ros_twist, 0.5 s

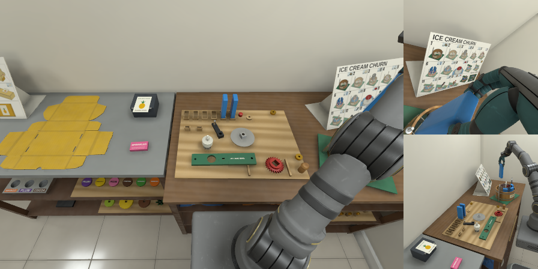R 443 -398 1241, 1 1 -100, 68 -73 0, 42, tips 13 10 105, 20 65 105, 6 65 105. Base. Head 0 52. Camera 14 158 1542, 61 0 -79, 0 -100 0

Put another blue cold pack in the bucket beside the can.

twist: {linear: {x: 0.037, y: -0.081, z: -0.207}, angular: {x: -0.01, y: 0.00, z: -0.05}}
gripper: {position: 0.028}
thumb: {thumb_x: 0.000, thumb_y: 0.000, thumb_z: 0.000}
index: {index_x: 0.000, index_y: 0.000, index_z: 0.000}
middle: {middle_x: 0.000, middle_y: 0.000, middle_z: 0.000}
cmd_vel: {linear: {x: 0.000, y: 0.000}, angular: {z: 0.000}}
head: {pan: 0.00, tilt: 0.00}
